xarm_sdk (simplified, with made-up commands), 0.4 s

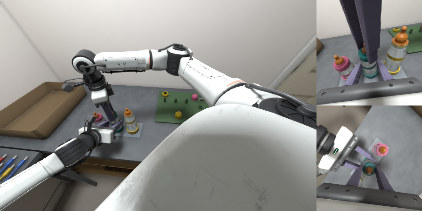R 520 -147 127, 1 0 -100, 91 -41 1, 48. L 519 -147 64, 49 -66 -57, -81 -59 0, 52. Base. Head -47 45. Camera 125 -59 528, 48 -51 -71, -73 -68 0
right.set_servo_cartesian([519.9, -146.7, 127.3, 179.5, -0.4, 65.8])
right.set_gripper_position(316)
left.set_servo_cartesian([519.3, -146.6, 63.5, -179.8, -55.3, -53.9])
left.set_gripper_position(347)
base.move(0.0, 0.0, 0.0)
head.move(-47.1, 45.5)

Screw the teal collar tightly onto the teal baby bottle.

right.set_servo_cartesian([520.4, -147.1, 127.4, 179.1, -0.2, 65.8])
right.set_gripper_position(389)
left.set_servo_cartesian([519.6, -146.3, 63.6, -180.2, -55.1, -53.5])
left.set_gripper_position(310)
base.move(-0.2, 0.0, 0.0)
head.move(-47.0, 45.4)
